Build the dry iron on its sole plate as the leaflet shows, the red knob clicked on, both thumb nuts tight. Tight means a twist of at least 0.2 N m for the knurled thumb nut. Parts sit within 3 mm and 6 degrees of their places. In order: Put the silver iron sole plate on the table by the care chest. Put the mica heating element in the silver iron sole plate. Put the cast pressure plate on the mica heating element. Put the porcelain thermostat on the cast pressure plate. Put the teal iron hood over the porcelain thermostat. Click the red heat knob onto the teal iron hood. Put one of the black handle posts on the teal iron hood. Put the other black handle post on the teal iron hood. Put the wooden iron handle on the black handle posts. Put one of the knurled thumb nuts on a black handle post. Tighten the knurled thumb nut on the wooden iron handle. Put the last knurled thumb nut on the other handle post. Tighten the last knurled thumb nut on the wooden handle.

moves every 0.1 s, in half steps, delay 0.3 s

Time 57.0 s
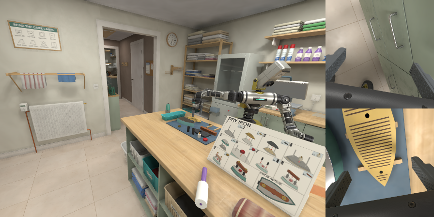C517 R593621585500600500580500560104e632569645 L765673472465591477407464498110e814634550

hold
hold
hold
R496508504
R492516506502500498500
R494520506
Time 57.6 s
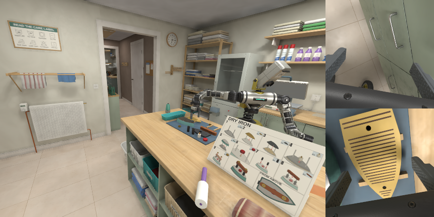C517 R590627587499600500580501559104e633569646 L764673472465591477407464498110e814634550

R496518502500500500465
R500512502
R500504500
hold
R500502500
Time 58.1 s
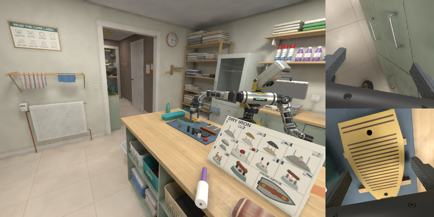C517 R589631588500600501580500559087e632569645 L764673472465591477407464498110e814634550

R500488500e502504502
R502466500e504502504
R506434494500496500500e498494498
R515414480500490500500e492486494
R533424455500478500500e482486485
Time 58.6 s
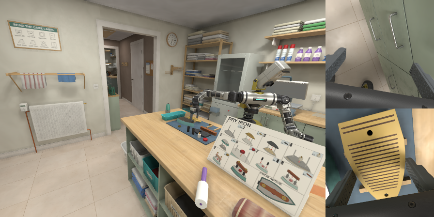C517 R589630588500600500580500559085e632570645 L764673472465591477407464498110e814634550

R554446433500468498500e471492473
R564462420500460498500e463492465
R568470414500458500500
R570472414500458500500e455480449
R571472412500456500500
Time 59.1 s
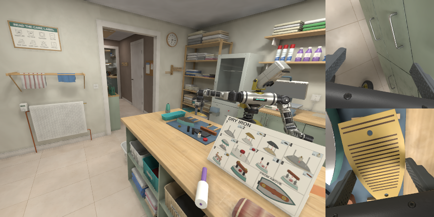C517 R598612578500600500568500573085e629567643 L764673472465591477407464498110e814634550

R571472412500456498500
R571474412500456498500
R569472412498458500500
R568474414498460500500
R571476412500462498500
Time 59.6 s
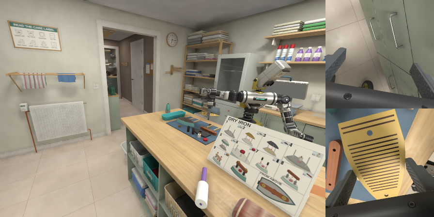C517 R616604555500600501534499594085e617564627 L764673472465591477407464498110e813633550

R571480412500464498500
R573484410500468500500
R571488410498472500500
R571494410498476500500
R573496410498480500500
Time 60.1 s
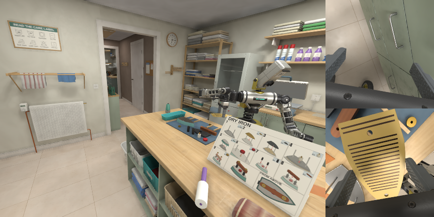C517 R635598531500600501499499600085e607563598 L764673472465591477407464498110e813633550

R573498410500482500500e531492385
R571500412500484500500e539494391
R564498418498484500500e543496405
R558502430498486500500e540488425
R537516453498492500500e527494455
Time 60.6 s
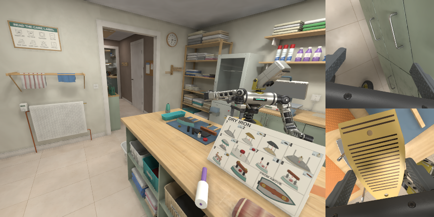C517 R654597507500600501479499598085e610563564 L764674472465591477407464498110e813634550

R517526476498496500500e513504480
R504524492e502508496
R500514498
R500506500
hold
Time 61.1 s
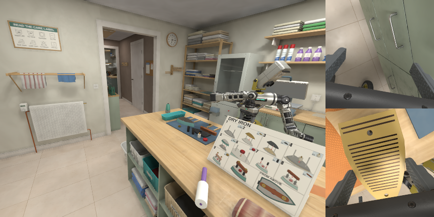C517 R665601494500600500471500596085e619562547 L765673472465591477407464498110e814634550

hold
hold
R498504502
R498508502
R500510502
R500508500
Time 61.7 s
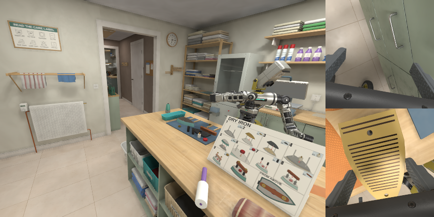C517 R665602494500600500471500596085e619563547 L765673472465591477407464498110e814634550

R500508500
R500508500
hold
hold
hold
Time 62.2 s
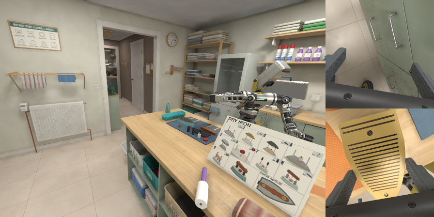C517 R665604494500600500471500596085e619564548 L764673472465591477407464498110e814634550

R500516500
R500536500
R500558500
R500568500
R500574500
R500574500
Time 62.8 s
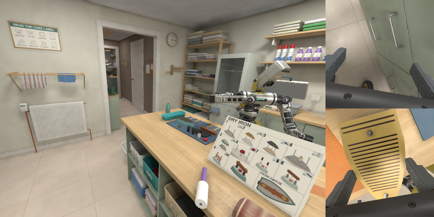C517 R665608495500600500471500596085e618566548 L765673472465591477407464498110e814634550

R500568500
R502558500e500514502
R502540500
R500524500500500500515
R500510500
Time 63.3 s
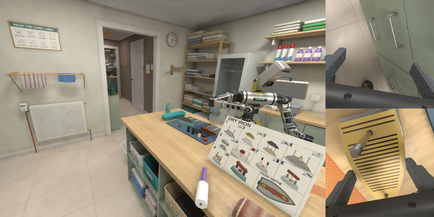C517 R665627494500600500471500596085e618573549 L764673472465591477407464498110e814634550

R500504500
hold
R500498500
R500482500
R500460500
R500430500
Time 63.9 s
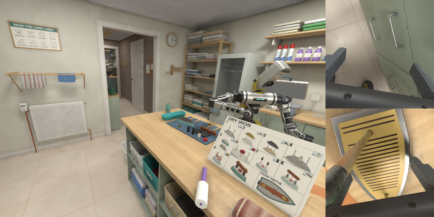C517 R665634494500600500471500596100e618575549 L765673472465591477407464498110e814634550

R500404500
R500388500
R498386500
R488398504500494500500
R472416509500486500495e492462516
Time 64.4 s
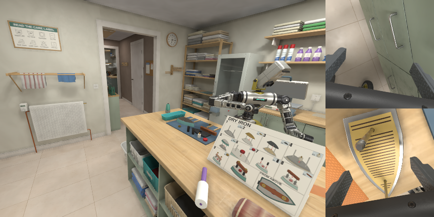C517 R665620494500600500471500596100e618570549 L765673472465591477407464498110e814634550

R437450518500472500500
R409482525502456500500
R393504531502446500500
R391510531500442500500
R397516529500438500500
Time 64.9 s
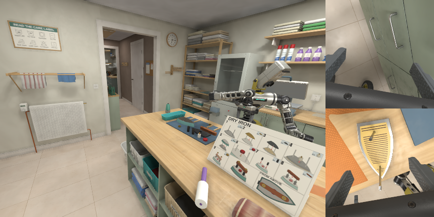C517 R658596496500600499460500592095e616561552 L765673472465591477407464498110e814634550

R405522527500436500500
R415528524500434500500
R421530522500434502500
R427532520500434502500
R429532520500434500500
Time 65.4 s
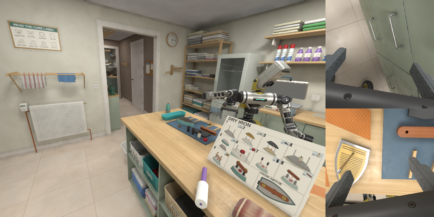C517 R631599504501600500419501559095e609564570 L765673472465591477407464498110e814634550

R429534520500434500500
R427534520500436502500
R429532520500436502500
R429532522500434500500
R429538520500438500500
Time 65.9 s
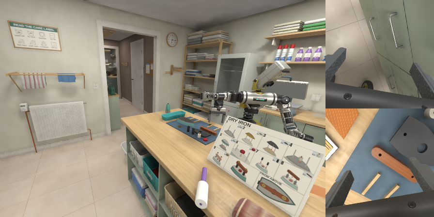C517 R611607509501600500400501502095e607566580 L765673472465591477407464498110e814634550

R433544518500444500500
R448550515500462502500
R462554513500480502500
R474550509
R482540505
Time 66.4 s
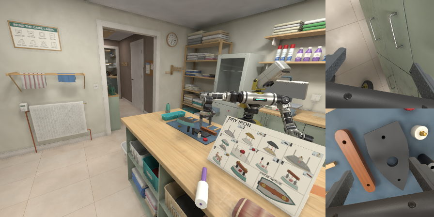C517 R593617515501600500414501449095e606568585 L765673472465591477407464498110e814634550

R492522502e498496500
R498508500
hold
hold
R504506494500498500500
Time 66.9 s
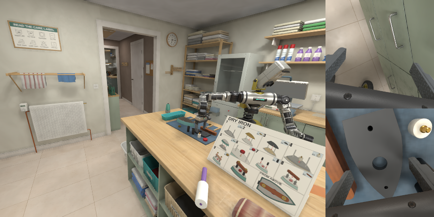C517 R586629517500600501419500441095e606569586 L764673472465591477407464498110e814634550

R508512490
R508518490
R504526494
R502532498
R502538502504498494473
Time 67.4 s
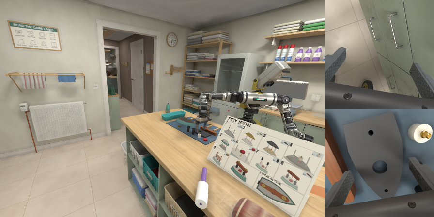C517 R587629515499600500419499441095e606569585 L765673472465591477407464498110e814634550

hold
hold
hold
R502522504
R502508504
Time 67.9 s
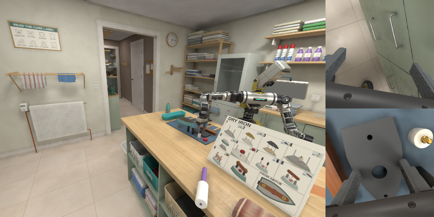C517 R587631514499600499420498441067e606569584 L765673472465591477407464498110e814634550

R502486504502500500500
R504444502500504500500
R510408498498510500500
R526410495500530500500
R540430489500550500500
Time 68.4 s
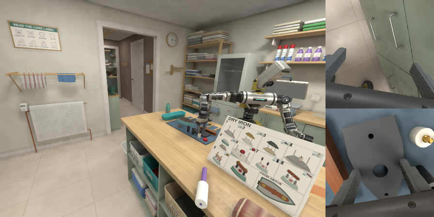C517 R587629515500600501419501441067e606569584 L764673472465591477407464498110e814634550

R548450485500562500500
R550462485500564500500
R552468485502564500500
R552470485500564498500
R554470486500566498500e503490482
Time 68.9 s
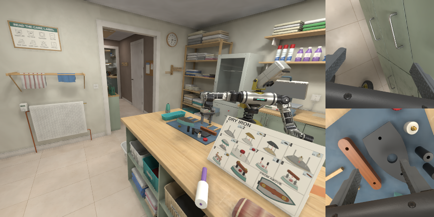C517 R596610512500600500403500475067e606566583 L765673472465591477407464498110e814634550

R556470484500566500500e503488480 Le500496502
R563472482500566500500
R571474480500564500500
R583476476500564500500
R595482475500564500500
